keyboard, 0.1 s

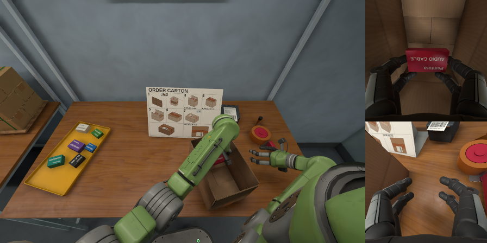R 365 689 370, -44 68 59, 89 25 38, 56, tips 18 -36 146, 18 36 147, -18 36 147, -18 -36 147. L 149 667 348, 3 99 12, -95 6 -30, 74, tips 18 47 147, 18 -43 147, -18 -29 146, -18 28 146. Base. Camera 803, 0 77 64, 100 0 0

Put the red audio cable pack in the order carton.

R> x1 L> d1 f23 s7 k1 x14 thumb 0 2 0 index 0 -3 0 middle 0 -2 0 ring 0 3 0
